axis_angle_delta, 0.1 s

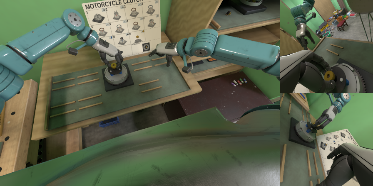R 469 -231 125, 32 0 -95, 67 70 23, 64, tips 15 -7 124, 15 100 125, 7 44 74. L 511 -1 118, 0 0 -100, 30 95 0, 23, tips 16 -28 124, 24 -66 125, 6 -66 125. Base. Camera 113 -19 530, 44 -14 -89, -29 -96 0

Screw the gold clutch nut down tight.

right position: 0.0 0.0 0.0; rotation: 0.90 0.17 0.40 0.1; gripper: 6.4; thumb: 0.0 0.0 0.0; index: 0.0 0.0 0.0; middle: 0.0 0.0 -0.1
left position: 0.0 -0.1 0.1; rotation: 0.02 -0.01 -1.00 15.6; gripper: 2.4; thumb: 0.0 0.1 0.0; index: 0.0 -0.1 0.0; middle: 0.0 -0.1 0.0
base: 0.0 0.0 0.0
